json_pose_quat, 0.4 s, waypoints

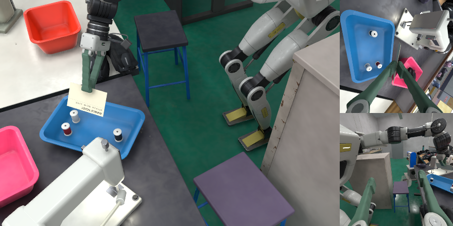R 536 -157 337, -18 98 -7, 98 18 9, 124. L 883 276 231, 44 44 -78, 55 56 62, 0. Camera 933 1087 1023, -23 -60 -77, -92 38 -2
{"right": {"position": [0.536, -0.157, 0.337], "rotation": [0.503, -0.443, -0.582, -0.461], "gripper": 0.124}, "left": {"position": [0.883, 0.276, 0.231], "rotation": [0.126, 0.355, 0.875, 0.303], "gripper": 0.000}}

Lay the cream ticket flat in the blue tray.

{"right": {"position": [0.536, -0.157, 0.336], "rotation": [0.503, -0.444, -0.582, -0.461]}, "left": {"position": [0.895, 0.261, 0.231], "rotation": [0.122, 0.349, 0.878, 0.304]}}
